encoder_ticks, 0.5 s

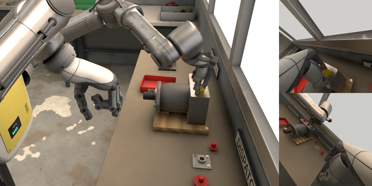R joints 104 84 -56 125 -83 90 -118, 434 -201 263, 0 0 -100, 100 9 0, 27, tips 14 21 134, 17 81 135, 7 47 80, -11 43 72. L joints 112 32 -95 81 85 -94 116, 742 48 165, 0 0 -100, -67 -74 0, 12, tips 15 -30 134, 16 -69 135, 7 -48 79, -11 -44 70. Torso joints 569. Base. Camera 506 -654 595, 3 85 -53, 100 -4 -1
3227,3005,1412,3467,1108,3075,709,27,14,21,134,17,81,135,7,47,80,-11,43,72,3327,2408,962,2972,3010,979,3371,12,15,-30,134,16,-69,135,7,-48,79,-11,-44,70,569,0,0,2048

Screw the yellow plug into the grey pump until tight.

3225,3007,1412,3466,1108,3074,707,27,13,21,134,16,81,135,7,47,80,-11,43,72,3249,2588,1038,3129,2951,1358,2740,0,16,-47,129,19,-52,130,7,-48,73,-10,-44,64,569,0,0,2048
